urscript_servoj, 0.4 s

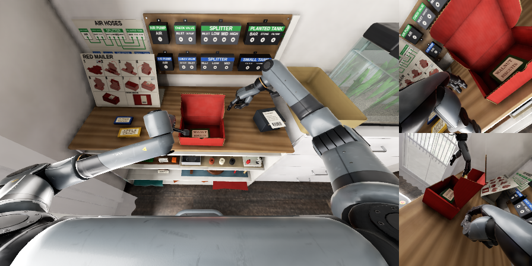R joints 48 43 -32 70 91 -82 -64, 641 -221 915, -1 0 -100, 9 100 0, 0, tips 35 77 95, 30 110 121, 6 40 65, -13 38 59. L joints 28 53 -55 132 14 -90 68, 481 137 916, -1 15 -99, -100 0 1, 84, tips 17 3 123, 28 -97 125, 6 -97 125, -17 -97 121. Torso joints 679. Base. Head 0 55. Camera 123 0 1423, 57 0 -82, 0 -100 0
servoj([0.8343, 0.7572, -0.5531, 1.2264, 1.5868, -1.4287, -1.1101]) # right
rq_move(255) # right
set_thumb([0.035, 0.077, 0.095]) # right
set_index([0.030, 0.110, 0.121]) # right
set_middle([0.006, 0.040, 0.065]) # right
set_ring([-0.013, 0.038, 0.059]) # right
servoj([0.4811, 0.9188, -0.9664, 2.3007, 0.2461, -1.5790, 1.1904]) # left
rq_move(32) # left
set_thumb([0.017, 0.003, 0.123]) # left
set_index([0.028, -0.097, 0.125]) # left
set_middle([0.006, -0.097, 0.125]) # left
set_ring([-0.017, -0.097, 0.121]) # left
set_torso([0.679])
set_base([0.000, 0.000, 0.0000])
set_head([-0.0017, 0.9608])

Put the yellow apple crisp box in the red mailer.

servoj([0.8334, 0.7576, -0.5539, 1.2299, 1.5852, -1.4275, -1.1078]) # right
set_thumb([0.036, 0.077, 0.094]) # right
set_index([0.030, 0.109, 0.121]) # right
set_middle([0.006, 0.040, 0.064]) # right
set_ring([-0.013, 0.038, 0.060]) # right
servoj([0.4403, 0.9800, -0.9276, 2.3250, 0.2629, -1.5400, 1.1755]) # left
set_thumb([0.016, 0.004, 0.123]) # left
set_index([0.028, -0.098, 0.125]) # left
set_base([0.000, 0.000, 0.0003])
